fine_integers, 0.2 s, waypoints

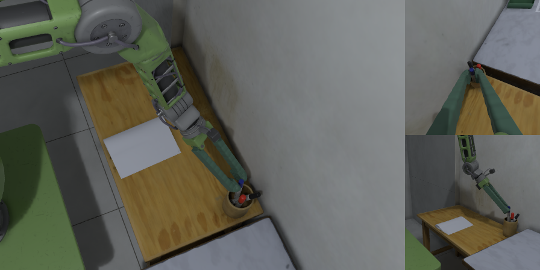R 755 -193 651, 41 -55 -72, -83 -55 -5, 13. Camera 386 -502 1796, 26 37 -89, 91 -40 10
75504,-19331,65056,23297,-12861,9678,1337

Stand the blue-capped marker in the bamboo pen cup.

75673,-19377,62970,23358,-12844,9751,0
